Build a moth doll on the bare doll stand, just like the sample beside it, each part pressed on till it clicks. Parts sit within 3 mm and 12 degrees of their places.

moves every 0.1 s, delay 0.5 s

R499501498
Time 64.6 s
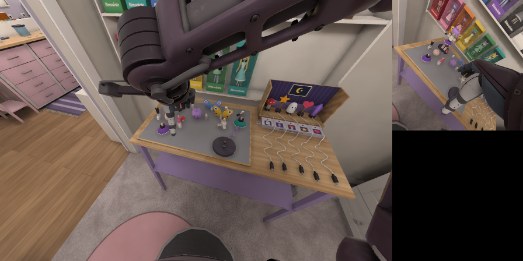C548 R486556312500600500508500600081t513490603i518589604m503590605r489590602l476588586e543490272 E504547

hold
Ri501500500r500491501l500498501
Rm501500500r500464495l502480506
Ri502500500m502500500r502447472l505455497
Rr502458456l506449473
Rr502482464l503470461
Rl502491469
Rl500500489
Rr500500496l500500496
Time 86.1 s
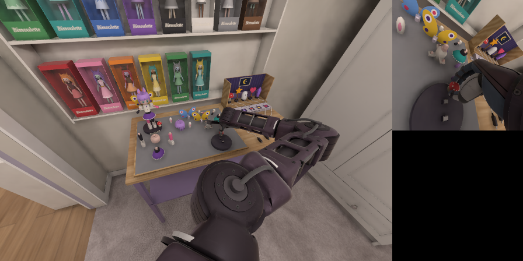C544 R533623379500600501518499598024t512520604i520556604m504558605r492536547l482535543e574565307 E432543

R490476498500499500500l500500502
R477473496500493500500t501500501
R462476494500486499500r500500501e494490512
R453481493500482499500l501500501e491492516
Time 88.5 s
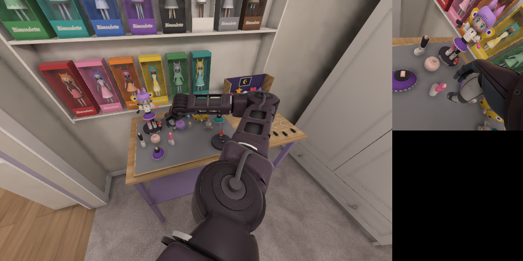C544 R469607369500600500440500580033t513517605i519562605m505562605r492534555l482533550e548558334 E432543

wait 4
R495504496
R492507493
R491509492
R493509493t500504500i500496500m500496500
R496513495t500506499i500498500m500498500
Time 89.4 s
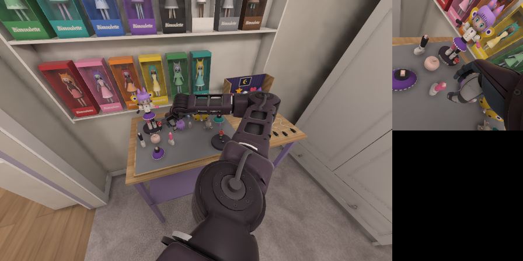C544 R469607369500600500440500580033t513517605i519562605m505562605r492534555l482533550e549558334 E432543

R498517498501499500500t500503500i500497500m500497500
R499517500t500505499i500497500
R500513500t500499500i500499500m501500500
R499507499t500499500m500499500
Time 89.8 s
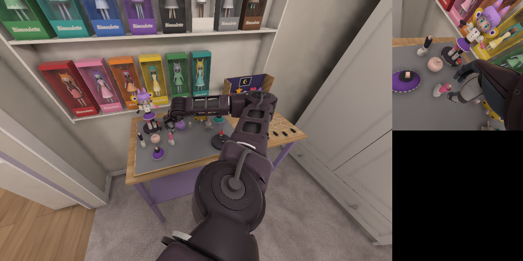C544 R466610367500600500440500580031t513517605i519561605m505561605r492534555l482533550e547557335 E432543

hold
hold
Rt500505500i500495500m500495500
R500501499t500510500m500490500
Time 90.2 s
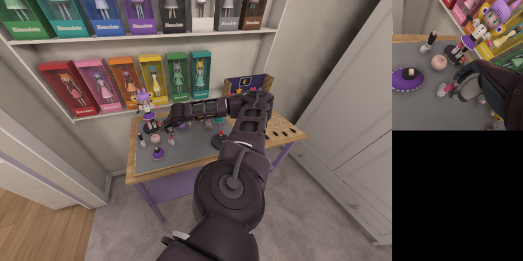C544 R466616366500600501439500580023t513522604i519557605m505558605r492534555l482533550e545557336 E432543

Rt500504500i500494500m500495500
Rt500504500i500494500m500495500
Rt500501500i500498500m500499500
Rt500507498i500498499m500497499
Rt501513496i500497498m500495497r500500498l500500498
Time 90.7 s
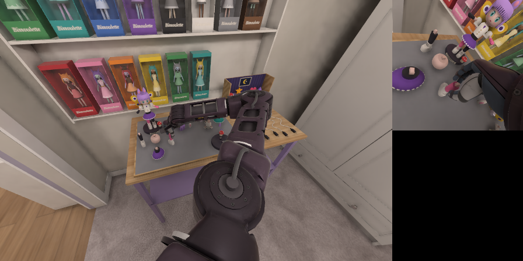C544 R466616366500600501439500579019t513523604i519556606m505555605r492534555l482533550e545557336 E432543

Rt501511496
Rt500509497r500500498
Ri499496499r500500498l501500498
Rr500500498
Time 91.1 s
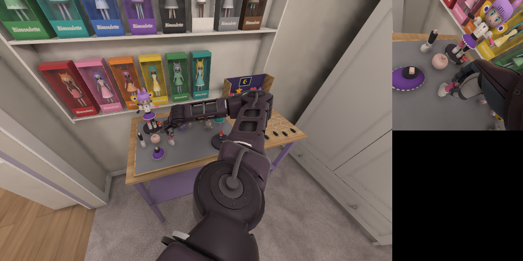C544 R466616366500600501439500579013t513525605i520551606m505551606r492534555l482533550e545557336 E432543

Rr500500498l500500498
hold
Rm500495498r499500498l500500498
R503495498500502500500
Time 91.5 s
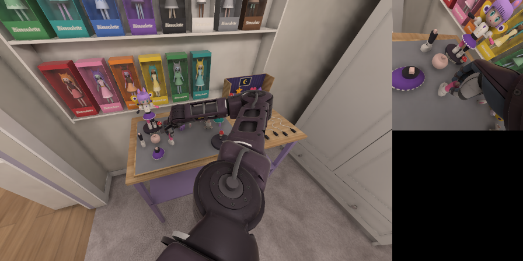C544 R466616366500600501439500579011t513527604i520552605m505551605r492534552l483533547e545557336 E432543

R509486498500504500500r500500498l500501498
R519481497500511500500
R528485496500522500500
R533490495500531500500t501509497r500501499l500501499
R535493495500535500500t501511497i499495499m500494498e511495493
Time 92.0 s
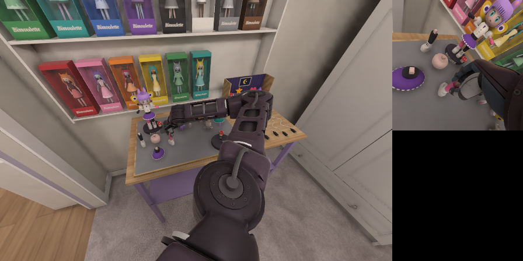C544 R466616366500600501440500580012t513527604i520552605m505551605r491534550l482533545e546557335 E432543

R533495495500534499500t501512496i499494498m500493497r500501499
R528497496500529499500t501513496
R524498496500524499500m499493497r499501499
R524498496500524499500t500511497i499495499m499494498e496454499
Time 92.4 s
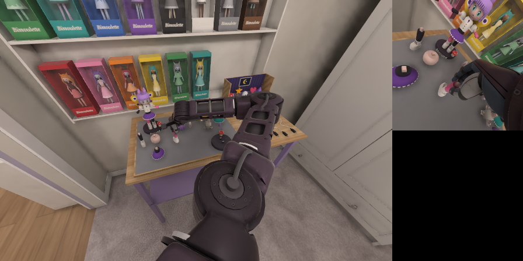C544 R476609365500600500462500593012t513527604i520552605m505551605r492534548l482534543e552557332 E432543

R526498496500527499500t500508498i499496499m499495498e490448499
R528498495500529499500m500495498e489451497
R532497495500532499500e489458495
R535497495500535499500t500509497e490461493
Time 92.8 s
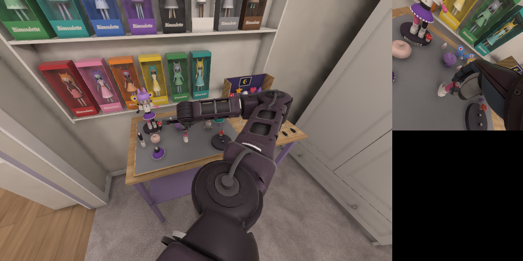C544 R488607363500600500503500600011t513528604i520551605m506551605r492535547l482535543e554551330 E432543

R536498495500536500500e489466492
R535498495500535500500t501511497e489468491
R536498495500535499500t501512496i499495498m500494497e486468491
R537497495500536499500t501513496i499494498m500493497e483467491
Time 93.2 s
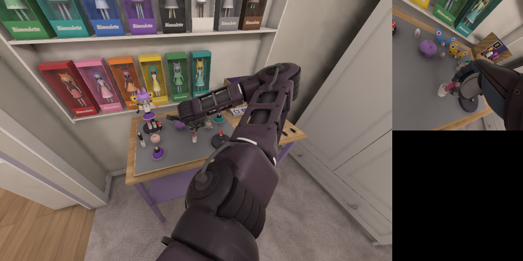C544 R500606362501600500541500591012t513527604i520552605m505551605r491536547l482535543e550533329 E432543

R538498494499536499500t500511497i499495498m500494498e480467490
R538498494499534500500t501512496i499494498e480470490
R536498495500528500500t501513496m499493497e484477490
R530498496501520500500e494485492
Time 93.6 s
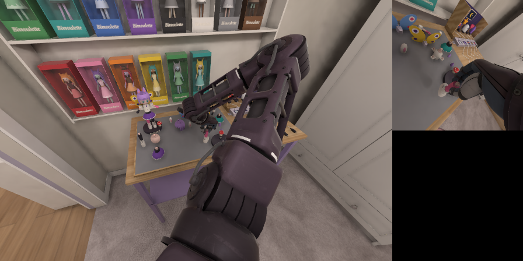C544 R514605360500600499579500561011t513528604i520552605m505551605r491536547l482535543e545520327 E432543

R518499497500511499500t500511497i499495499m500494498
R507500498t500508498i500496499m500495498
hold
R499501499500500500500t500509497
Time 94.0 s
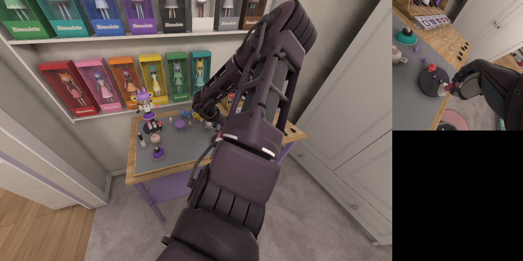C544 R530604358500600499598500520011t513528604i520552605m505551605r491536547l482535543e537510323 E432543

hold
hold
hold
hold
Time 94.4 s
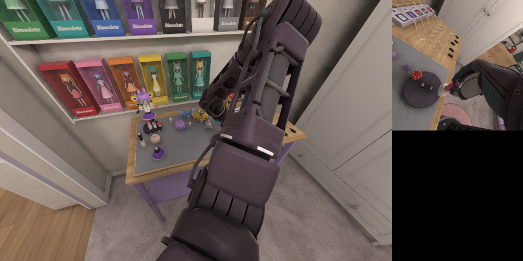C544 R534604357500600499600500510011t513527605i520552605m505551605r491536547l482535543e537509323 E432543

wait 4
R498504505500499499500
R498507510500498499500
R498509513500498499500
R499508511500498499500
R499508508
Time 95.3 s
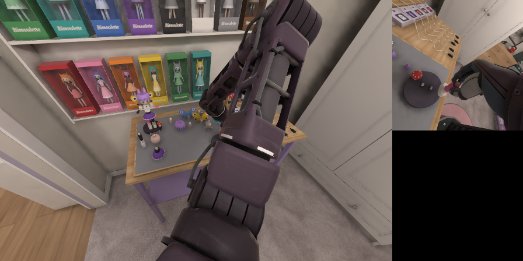C544 R534604358500600499600500510011t513527604i520552605m505551605r491536547l482535543e537509323 E432543

R499508506501499499500
R498508503
R499507501
R499507500
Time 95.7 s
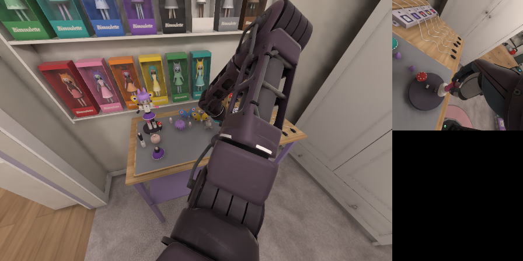C544 R534606362501600498599499512011t513527604i520552605m505551605r491536547l482535543e536512326 E432543

R500507499
R499505499
R499503499
hold
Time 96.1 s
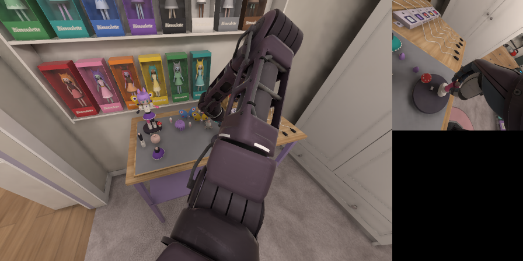C544 R534609364502600499599498513011t513527604i520552605m505551605r491536547l482535543e536515328 E432543

hold
hold
R499503499t501512496i499494498m500493497
R499506499t501513496
